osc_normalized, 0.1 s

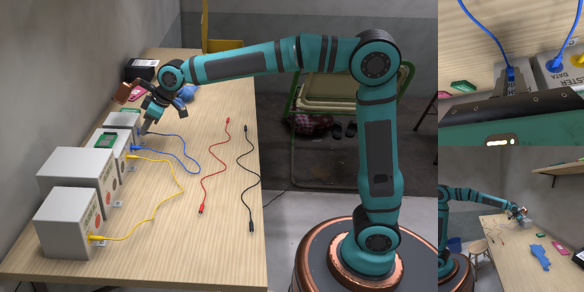R 854 53 57, 49 11 -87, -21 98 0, 15. Camera 352 983 675, 21 -81 -55, -96 -26 1

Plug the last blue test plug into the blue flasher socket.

[0.001, -0.002, -0.001, 0.000, 0.000, 0.000, 0.51]
